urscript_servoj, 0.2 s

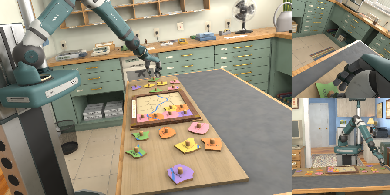R joints -55 41 103 -3 22, 389 522 55, -15 19 -97, 79 61 0, 15, tips 15 32 125, 24 61 125, 7 61 125. Torso joints 660. Camera 814 -698 377, -35 87 -34, 94 33 -12
servoj([-0.9652, 0.7078, 1.7985, -0.0441, 0.3892])
rq_move(216)
set_thumb([0.015, 0.032, 0.125])
set_index([0.024, 0.061, 0.125])
set_middle([0.007, 0.061, 0.125])
set_torso([0.660])

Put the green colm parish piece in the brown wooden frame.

servoj([-0.9734, 0.7223, 1.7943, -0.0566, 0.3932])
